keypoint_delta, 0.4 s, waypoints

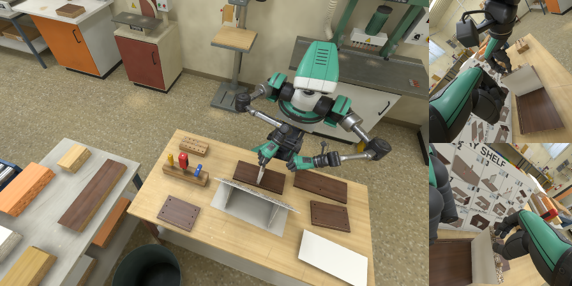R 312 1026 638, -8 99 -11, -77 -13 -63, 15, tips 15 32 124, 23 60 124, 6 62 125, -10 41 65, -22 39 59. L 435 1000 600, -31 95 6, 94 31 -16, 0, tips 21 -44 80, 18 -48 125, 6 -44 74, -10 -41 66, -22 -39 60. Base. Camera 1209, 2 80 60, 100 -3 0

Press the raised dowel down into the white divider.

R498522494506499513500501506t500500500i501506503m500500500r500500500l500500500 L498501497501501501501501501t500500500i499500500m500500500r500500500l500500501 B500500500
